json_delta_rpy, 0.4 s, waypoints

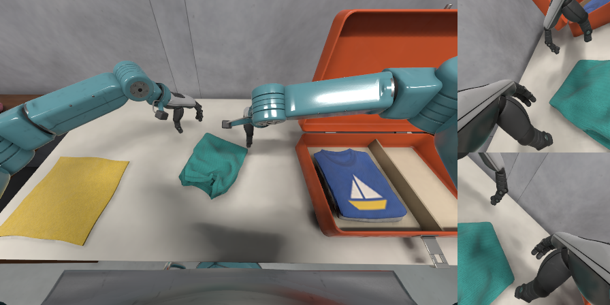R 530 -65 100, -1 0 -100, 100 -2 -1, 70, tips 15 4 124, 21 89 125, 4 89 125. L 580 141 101, -1 1 -100, -74 67 1, 71, tips 15 -4 124, 21 -90 125, 4 -90 125. Base. Head 0 54. Camera 175 0 490, 58 0 -81, 0 -100 0

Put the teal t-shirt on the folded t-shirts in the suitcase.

{"right": {"position": {"x": -2.5, "y": 10.1, "z": -11.4}, "rotation": {"roll": 0.3, "pitch": 1.8, "yaw": -3.0}, "grip": 0.52, "thumb": {"thumb_x": 0.6, "thumb_y": 9.7, "thumb_z": 0.0}, "index": {"index_x": 0.0, "index_y": -8.3, "index_z": 0.0}, "middle": {"middle_x": 0.0, "middle_y": -5.5, "middle_z": 0.0}}, "left": {"position": {"x": 1.6, "y": -31.2, "z": -11.7}, "rotation": {"roll": -0.4, "pitch": -0.5, "yaw": 0.1}, "grip": 0.56, "thumb": {"thumb_x": 0.0, "thumb_y": -9.0, "thumb_z": 0.3}, "index": {"index_x": 0.0, "index_y": 7.2, "index_z": 0.0}, "middle": {"middle_x": 0.0, "middle_y": 5.1, "middle_z": 0.0}}, "head": {"pan": -0.1, "tilt": 0.0}}
